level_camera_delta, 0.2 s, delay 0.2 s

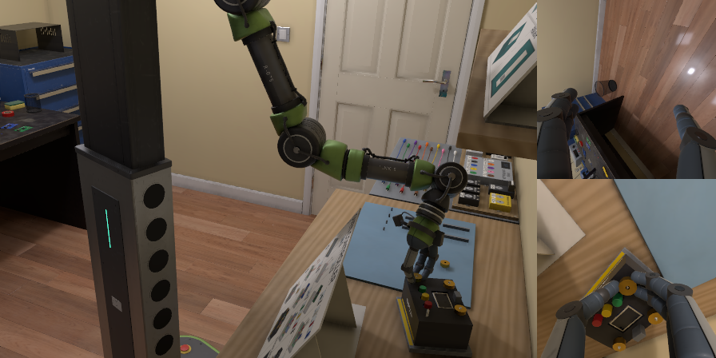R 369 670 968, 1 100 0, 75 0 67, 16, tips 0 -17 145, 12 15 146, -12 17 146. L -614 703 1834, 5 74 67, -11 67 -73, 126, tips 0 75 145, 12 -74 147, -12 -74 147. Base. Camera 1620, 1 41 91, 100 -3 0

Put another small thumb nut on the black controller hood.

R503494498500457501508t500496500i500504500m500504500 L501499499 B500500500
